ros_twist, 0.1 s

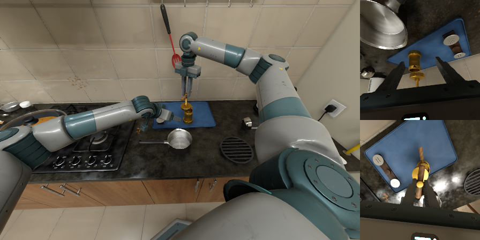R 621 -419 232, 1 0 -100, -93 -37 -1, 21. L 587 -294 135, 28 -63 -73, 88 46 -6, 92. Head -33 43. Camera 125 -49 604, 61 -40 -69, -55 -84 0

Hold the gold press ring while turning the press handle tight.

right_twist: {linear: {x: -0.007, y: -0.003, z: -0.010}, angular: {x: 0.00, y: 0.00, z: 0.00}}
right_gripper: {position: 0.000}
left_twist: {linear: {x: 0.010, y: -0.188, z: -0.109}, angular: {x: -0.18, y: -0.23, z: -0.42}}
left_gripper: {position: 0.092}
head: {pan: 0.00, tilt: 0.00}
